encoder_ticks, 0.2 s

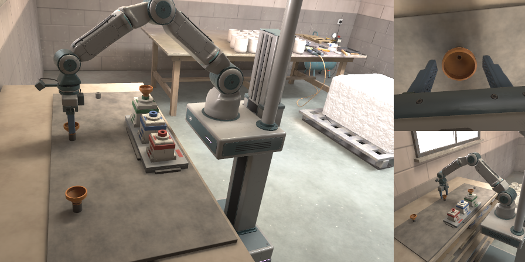R joints 5 45 13 81 -11 55 13, 662 34 71, 0 0 -100, -3 -100 0, 70. Torso joints 527. Base. Camera 698 1132 614, -38 -81 -45, -92 38 10
2101,2559,2193,2964,1923,2679,2192,70,527,0,0,2048

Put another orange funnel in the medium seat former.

2101,2561,2192,2965,1922,2676,2191,71,527,0,0,2048
